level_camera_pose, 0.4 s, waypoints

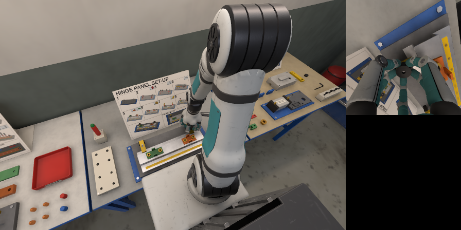R 98 740 433, 0 100 0, -86 0 -51, 31, tips 0 -22 146, 22 -8 146, 15 19 146, -14 19 146, -21 -7 146. Base. Head -23 55. Camera 818, 0 82 57, 100 0 0
R524685358500600500414500449031t500500500i500500500m500500500r500500500l500500500 B500500500 E500500

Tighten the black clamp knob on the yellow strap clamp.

R524685358500600500404500529015t500515492i479508488m486483488r513482488l522506487
